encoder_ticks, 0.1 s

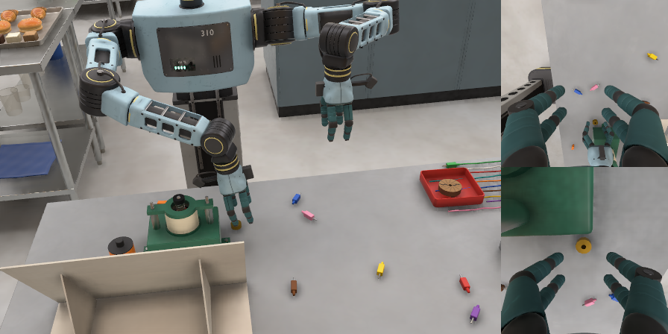R joints 87 3 -105 74 -85 65 71, 468 83 56, 0 17 -99, -100 2 0, 59, tips 19 -37 131, 19 38 131, -19 37 131, -19 -38 131. L joints 114 75 -101 115 -80 98 39, 413 326 236, 0 0 -100, 100 0 0, 54, tips 19 35 131, 19 -35 131, -19 -35 131, -19 34 131. Torso joints 687. Base. Camera 1477 76 885, -82 3 -57, 8 99 -6
3041,2086,852,2895,1077,2788,2857,59,19,-37,131,19,38,131,-19,37,131,-19,-38,131,3345,2904,894,3351,1142,3164,2497,54,19,35,131,19,-35,131,-19,-35,131,-19,34,131,687,0,0,2048

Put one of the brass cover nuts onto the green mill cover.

3008,2073,833,2867,1059,2761,2848,45,19,-32,131,19,28,131,-19,32,131,-19,-28,131,3345,2904,894,3351,1142,3164,2497,54,19,35,131,19,-35,131,-19,-35,131,-19,35,131,687,0,0,2048
